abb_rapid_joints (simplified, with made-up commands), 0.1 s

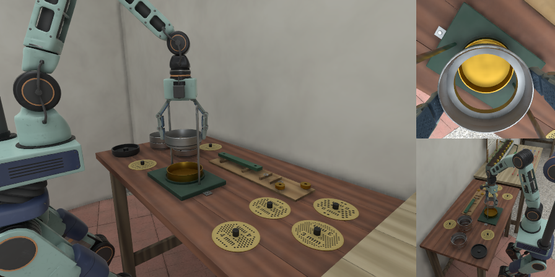R joints 2 16 -28 120 10 46 -85, 388 -174 155, 0 0 -100, 76 -65 0, 119. Torso joints 320. Base. Camera -38 -861 373, 59 76 -27, 79 -61 -2
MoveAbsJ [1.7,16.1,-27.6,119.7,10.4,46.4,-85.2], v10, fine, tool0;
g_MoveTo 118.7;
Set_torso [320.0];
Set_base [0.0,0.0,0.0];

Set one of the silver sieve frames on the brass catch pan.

MoveAbsJ [3.8,20.5,-25.5,122.0,13.8,39.9,-88.1], v300, fine, tool0;
g_MoveTo 109.2;
Set_base [-0.2,-0.2,0.0];
